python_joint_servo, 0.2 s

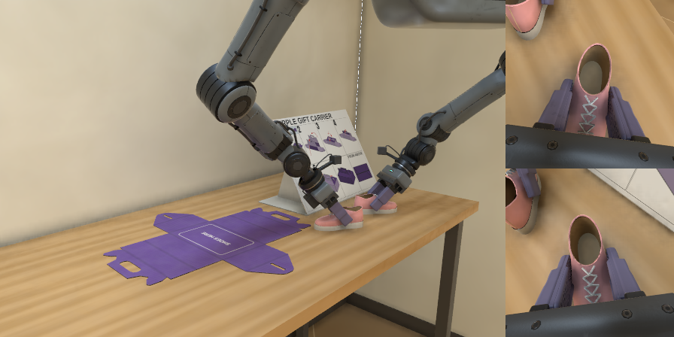R joints 45 24 -89 54 -35 20 -160, 458 -62 29, -3 69 -72, 100 4 0, 42. L joints 19 32 -57 78 -46 -7 -173, 355 67 30, 0 -65 -76, -100 0 0, 43. Torso joints 617. Base. Camera -767 515 450, 96 -17 -24, -17 -98 0
right.servo_j([0.787, 0.416, -1.556, 0.943, -0.616, 0.357, -2.800])
right.gripper.move(0.042)
left.servo_j([0.332, 0.561, -0.999, 1.357, -0.805, -0.116, -3.011])
left.gripper.move(0.043)
torso.move(0.617)
base.move(0.000, 0.000, 0.000)

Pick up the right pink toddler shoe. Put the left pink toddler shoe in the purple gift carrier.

right.servo_j([0.751, 0.509, -1.480, 1.124, -0.588, 0.229, -2.708])
right.gripper.move(0.033)
left.servo_j([0.303, 0.628, -1.008, 1.504, -0.724, -0.171, -2.874])
left.gripper.move(0.034)
